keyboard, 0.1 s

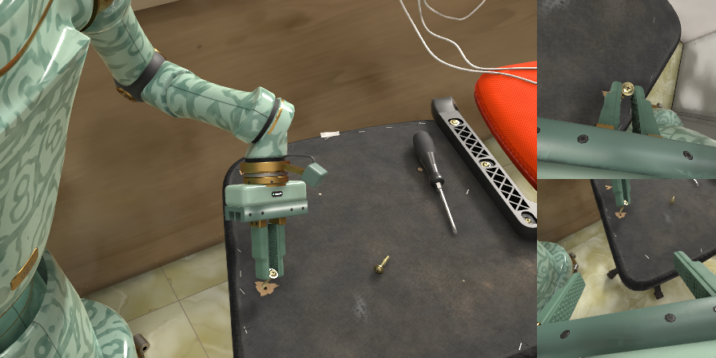R -38 634 334, 19 57 80, 97 -24 -6, 110. L 5 716 575, 5 76 -65, -80 -36 -49, 14. Camera 1300, 0 69 73, 100 -1 0

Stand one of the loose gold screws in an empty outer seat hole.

L> a1 f1 w1 k1 l1 x7
